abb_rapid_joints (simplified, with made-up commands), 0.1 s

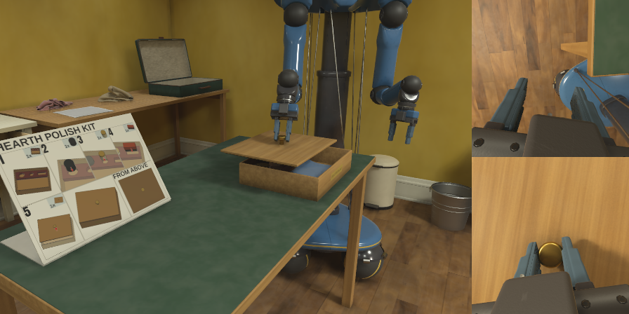R joints 4 16 98 -2 -86 4, 627 -264 906, 47 -8 -88, -15 -99 1, 31. L joints 6 -11 123 8 -104 -43, 386 215 848, 15 -13 -98, -64 -76 0, 60. Torso joints 682. Base. Camera 1916 -271 1245, -94 -12 -31, -12 99 -1
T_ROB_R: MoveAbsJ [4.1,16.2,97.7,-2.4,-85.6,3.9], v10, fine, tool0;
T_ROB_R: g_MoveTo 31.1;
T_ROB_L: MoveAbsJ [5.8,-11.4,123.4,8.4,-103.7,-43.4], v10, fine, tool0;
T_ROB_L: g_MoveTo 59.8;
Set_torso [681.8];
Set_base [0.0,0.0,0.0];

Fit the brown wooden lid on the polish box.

T_ROB_R: MoveAbsJ [-1.3,15.1,98.1,-4.4,-84.8,8.3], v300, fine, tool0;
T_ROB_R: g_MoveTo 19.4;
T_ROB_L: MoveAbsJ [5.8,-11.5,123.4,8.4,-103.6,-43.4], v10, fine, tool0;
Set_base [0.1,0.1,0.0];
